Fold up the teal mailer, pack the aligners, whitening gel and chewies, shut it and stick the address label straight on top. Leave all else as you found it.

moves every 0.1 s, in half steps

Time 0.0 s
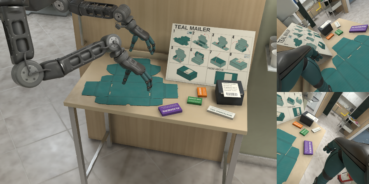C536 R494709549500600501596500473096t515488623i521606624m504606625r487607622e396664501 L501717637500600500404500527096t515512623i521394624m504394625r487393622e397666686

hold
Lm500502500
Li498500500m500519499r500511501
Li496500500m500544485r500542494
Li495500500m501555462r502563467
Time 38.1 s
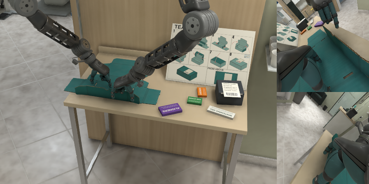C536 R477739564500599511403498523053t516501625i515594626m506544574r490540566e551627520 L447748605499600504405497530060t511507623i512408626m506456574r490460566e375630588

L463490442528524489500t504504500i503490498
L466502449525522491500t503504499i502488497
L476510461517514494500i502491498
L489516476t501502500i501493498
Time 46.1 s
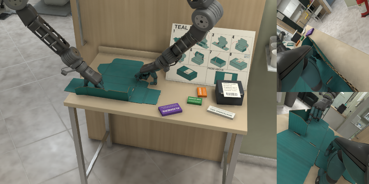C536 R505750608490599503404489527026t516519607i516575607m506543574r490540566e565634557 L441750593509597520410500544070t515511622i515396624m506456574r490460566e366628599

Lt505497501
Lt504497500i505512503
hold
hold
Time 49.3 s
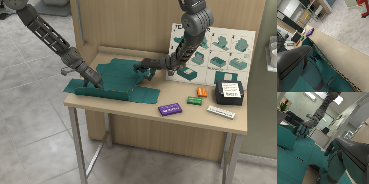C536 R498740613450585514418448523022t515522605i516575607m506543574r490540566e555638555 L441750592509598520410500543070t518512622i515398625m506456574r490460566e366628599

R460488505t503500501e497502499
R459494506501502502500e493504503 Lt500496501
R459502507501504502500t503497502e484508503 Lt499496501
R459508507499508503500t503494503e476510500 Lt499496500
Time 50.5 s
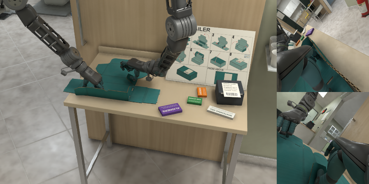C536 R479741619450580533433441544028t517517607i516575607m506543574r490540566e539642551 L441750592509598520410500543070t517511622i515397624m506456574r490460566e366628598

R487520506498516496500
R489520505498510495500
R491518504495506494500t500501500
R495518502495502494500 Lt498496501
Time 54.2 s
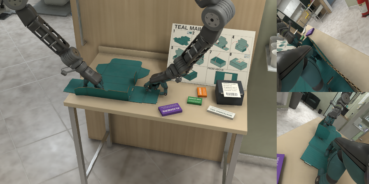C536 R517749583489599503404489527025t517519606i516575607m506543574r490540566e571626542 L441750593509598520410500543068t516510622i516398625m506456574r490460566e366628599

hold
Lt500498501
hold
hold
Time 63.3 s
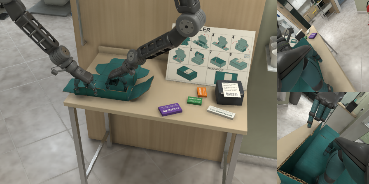C536 R468749595500600500403500524047t515504623i515588624m506543574r490541566e549640557 L432740577505599510404502528054t515500624i515407625m506456574r490460566e357619593

Ri499507500
Rt497503500
L496498502
Lt500499500i500501500
Ri499508501 L494500505500504500500
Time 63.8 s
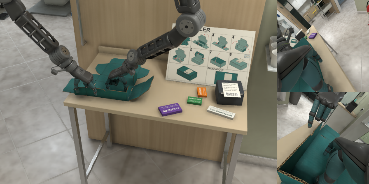C536 R468749594500600500403500524047t514504623i515588624m506543574r490541566e549640557 L432740577505599510404502528053t515500624i515407625m506456574r490460566e357619594

L492500510500508500500t500497500i500502500
L489500518500514500500t500498500e495496502
L488500521500522500500t500497500i500502500e496498502
Ri500509499 L489500525502528499500t500499500e495502518
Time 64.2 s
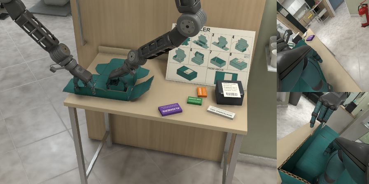C536 R468749594499600500403499524046t514504623i514588625m506543574r490541566e549640557 L431740580507599509408503540049t516497624i515409625m506456574r490460566e356618595

L491500528504534498500t500499500i500502499e495506533
L492500526506540495500i500501499e496508544
Rt497502500i500509499 L492500521507544492500t499499499i500501498
Rt498501500i500509499 L497500519508544488500t499497500i500503500r500500499
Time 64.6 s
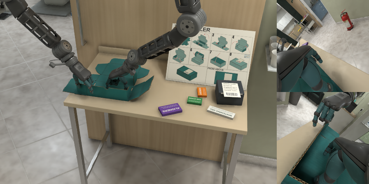C536 R468749594499600500403499525046t515505623i515589625m506543574r490541566e549640557 L430740585514598511424504565046t517495624i515411624m506456574r490460566e355620603

L501500517505544487500t498493500i500507500m500500498r500500498
L505500515502540486500t498487500i500512500m500500497r500500497
Rt498501500i500510499 L510502513499538483500t499484499i501514499m500500497r500500497
L513504509496532482500t500480498i502517498m500500497r500500497
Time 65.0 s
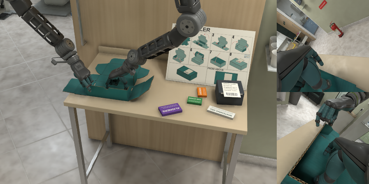C536 R468749594499600500403499525046t515505623i515589624m506543574r490541566e549640557 L432740588527596506446510584027t518483624i516426623m506456571r490460563e357622613

L519506507496526482500t499484498i501513498m500500497r500500497
Rt496501501i499510499 L520508500496520486500t499488498m500500497r500500497
L522510499495514489500t499494499i500502500m500500497r500500497
Rt498500500 L520510500496510491500t501493498i501504499m500500497r500499497
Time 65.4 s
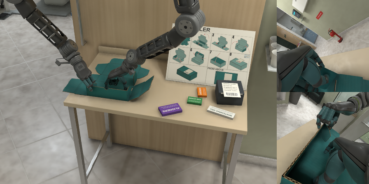C536 R467749595500600500403501525053t515502624i515595624m506543574r490541566e548641556 L436742588537593499459517590011t517471622i517435622m506456567r490460559e361626615

Rt497503500 L522510499497506493500t501495499m500500497r500499497
Rt497504500i500502500 L522508499499502494500t500496499m500500497
Rt498503500i500499500 L517506499500498496500m500500497r500499498
Ri499497500 L514504496500496496500m500499498
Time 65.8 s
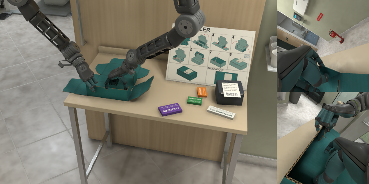C536 R468749595501600500403501525052t516503624i515597623m506543574r490541566e548641556 L439743587541591498461519590007t517469621i518438621m506456564r490458556e364629614

Rt499503501i500496501 L512502497498496496500r500498499
Ri500494501 L511502495497496497500
Ri499493501 L509502496495494498500
Rt499505500i499493501 L508502494495492498500
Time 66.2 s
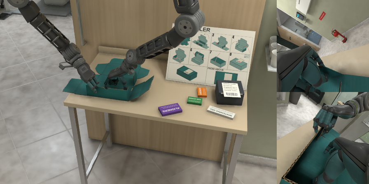C536 R467749595501600500403501525053t516501624i515594623m506543574r490541566e548641556 L441744586543590497458522588006t517468621i518439621m506455563r490457555e366629612

Ri499493501 L506500495497490499500t501499500
Rt500506500i500492501 L506500493499484498500
Rt500507501i500490502 L504500494500480500500
Ri500489502 L504500494500478500500
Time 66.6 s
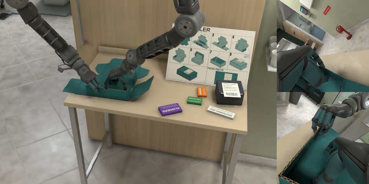C536 R467749595500600500403500524053t516501624i515594624m506543574r490541566e548641556 L442743585543590501448523582007t517469622i518439621m506455563r490457555e365629607

Ri500488502 L505500496500478500500i499500500
Rt500509500i500489501 L506502493500480500500t501498499
Rt500510500i500489500 L506500493500484500500t501497499
Rt500511500i500488500 Li500499500
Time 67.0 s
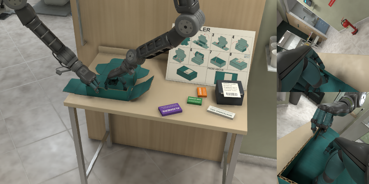C536 R467749595500600500403500524053t516500624i515593624m506543574r490541566e548641557 L442743584543590507438523575009t516471622i517439621m506455563r490457555e365628601

Rt501512500 L504500498500496500500t503495499
Ri500487501 L504500500500500500500
Rt500512500i500487501 L504500500500504500500
Rt501512500 L501500502500510500500
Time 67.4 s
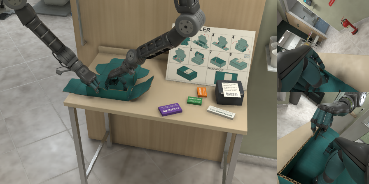C536 R467749595500600500403500524051t516501624i514590624m506543574r490541566e548641557 L443743584542590507439523576009t516471622i518438621m506455563r490457555e365627601

Rt501513500 L500500504500518500500t503495499
Rt500513500i501488501 L498500505500526500500
Rt500514500 L497500508500530500500
L493500510500528500500t502498499i500502500
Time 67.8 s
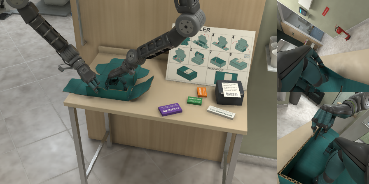C536 R467749595500600500403500524050t516502624i514590624m506543574r490541566e548641557 L442743585543590499454523586007t518468621i517437621m506455563r490457555e365629608

Rt500514500 L492500510500526500500
Rt500514500 L489500509501522502500i500503499
L489500509502516504500
Ri501487500 L486500508502508505500t500500501
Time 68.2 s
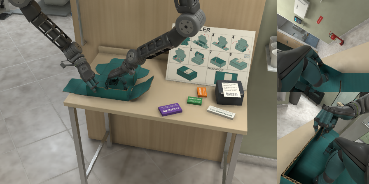C536 R467749595500600500403500524050t516502624i514590624m506543574r490541566e548641557 L440743586541591494466521592007t519468621i517437621m506455563r490457555e366630614

L485500507505504506500
L482498508505502506500t500499500
Ri502486500 L481492506503502507500
L476488504502502510500
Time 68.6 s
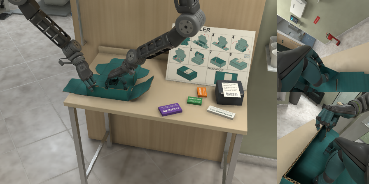C536 R467749595500600500403500524050t516502624i515590624m506543574r490541566e548641557 L436742588536593496467517593007t518469622i517437621m506455563r490457555e364628616

L475484503500502511500
L477478502503502512500
L480470500506504513500t499498499i500501500
L484466498507504516500e477478521
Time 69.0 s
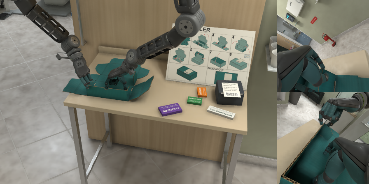C536 R467749595500600500403500525050t516502624i515590624m506543574r490541566e548641556 L432737588527596498468511594005t518467621i517439621m506455563r490457555e359624619

Ri501485501 L490464502507502516500i500499500
L495468518507490515500t497529502i498474500m500501508r500503508
L496474535502476514500t498524497i498478495m500501511r500503511
Ri501485500 L495488566494456511500t499513487i499484493r500502509
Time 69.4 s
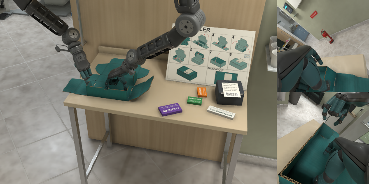C536 R467749595500600500403500525050t516502624i515590624m506543574r490541566e548641557 L430731593516599503457504590035t516488620i515419618m506457572r490460564e354620621

L495502592488438508500t500498484i500502487
Ri501485500 L493510611485426507500t500499491i500503492
L495512614485424505500t500497495i500504494
L497520609486426504500t499500501i500501500
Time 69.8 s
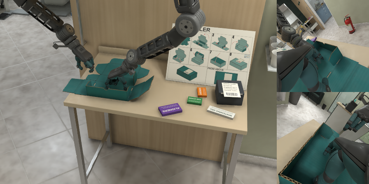C536 R467749595500600500403500525049t516502624i515588624m506543574r490541566e548641557 L429733616511599500417510555030t516484607i516422608m506456574r490460566e352617624

L496530598488432503500t500494499i501506498m500500499r500500498
L497552571490450502500t500498499i500501499m500500501r500500499
Rt499514500 L496570546495468502500t501493498i501506498m500500499r500500499
Ri500488501 L503570521498484501500t501501499i500499500m500500501r500500501
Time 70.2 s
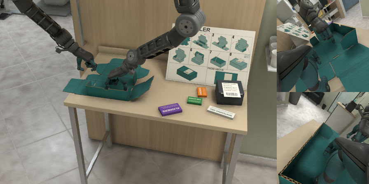C536 R467749595500600500403500525049t516502624i515588624m506543574r490541566e548641557 L428745629510599497404511525022t516479606i517427607m506456574r490460565e357623619

L501554506i500499501
L500530500t500503500
Ri501489500 L498512501
hold
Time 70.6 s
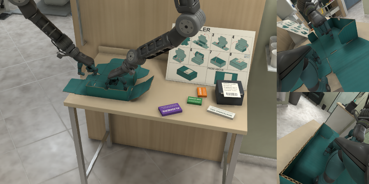C536 R467749595499600500403499524049t516502624i515588624m506543574r490541566e549641557 L428751629510599497404511524026t516482606i516425608m506456574r490460566e363628616

hold
Ri501490500 L501502502
L499506503
L500512500
Ri501490501 L502516499
